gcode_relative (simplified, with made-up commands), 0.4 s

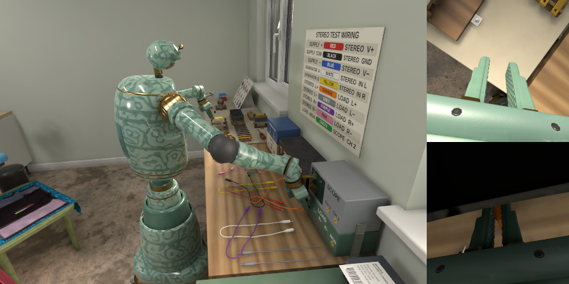R 448 -586 44, 35 -15 -92, -38 -92 0, 10. L 464 317 176, 40 2 -91, 1 -100 -2, 23. Base. Camera -192 -1170 707, 37 84 -41, 90 -43 -7

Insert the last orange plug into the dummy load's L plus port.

T1 G91 G1 X-6.8 Y2.9 Z-0.4 A0.0 B0.0 C0.0 S0.0
M100 (base) 0.1 -0.1 0.0
